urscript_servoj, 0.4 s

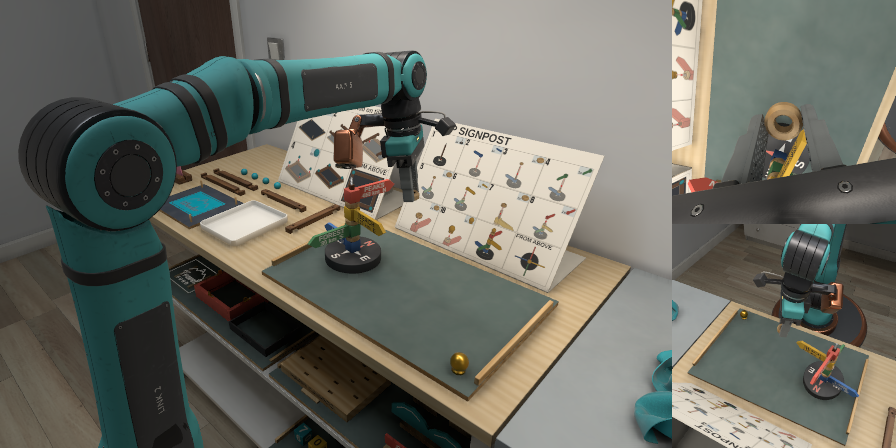R joints -17 -2 97 -8 82 -109, 638 142 224, 9 -12 -99, -81 -59 0, 31. Camera 39 -519 624, 47 75 -47, 83 -55 -3
servoj([-0.2922, -0.0263, 1.6935, -0.1384, 1.4243, -1.8961])
rq_move(183)

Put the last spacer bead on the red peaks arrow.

servoj([-0.5111, -0.0242, 1.6457, -0.1331, 1.4735, -1.8753])
rq_move(207)
